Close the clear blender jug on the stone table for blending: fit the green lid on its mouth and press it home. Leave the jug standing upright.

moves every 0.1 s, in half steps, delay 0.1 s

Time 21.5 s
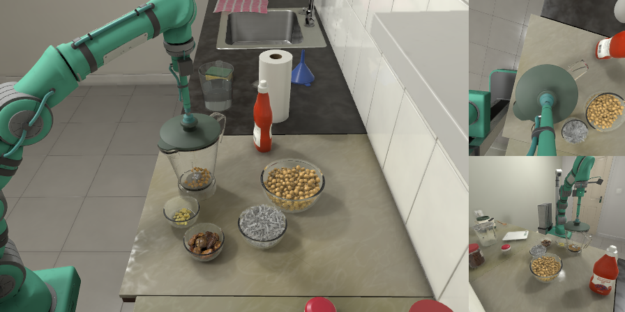C539 R464645465500600500591500541040e392598409

R500470500
R500452502
R500442502
R498440500
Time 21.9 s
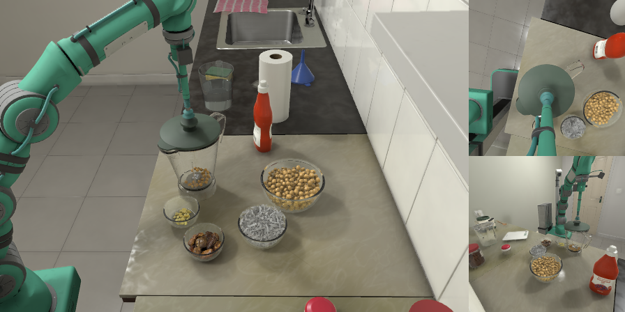C539 R464636466500600500591500541040e394598410

R498444498
R498456498
R500470500
R498480500500500500500
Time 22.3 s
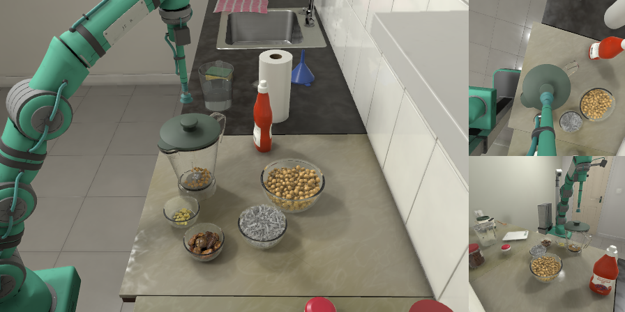C539 R464626465500600500591500541040e399599414

R498486500
R496490497
R498498500500500500500
hold
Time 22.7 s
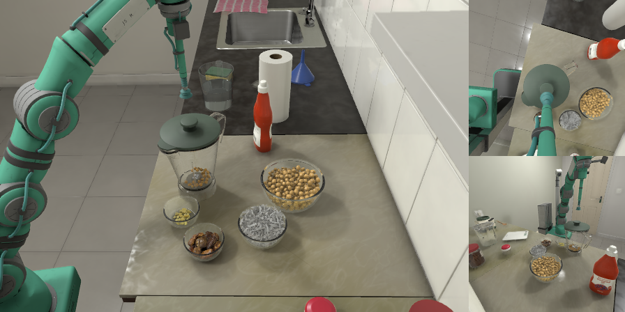C539 R464623465500600500591500541040e401601416

hold
hold
hold
hold
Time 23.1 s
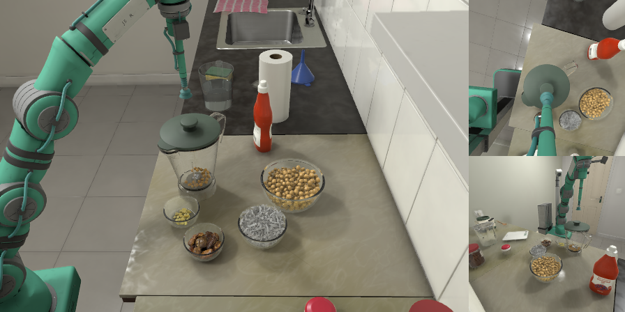C539 R464623465500600500591500541040e401601416

hold
hold
hold
hold
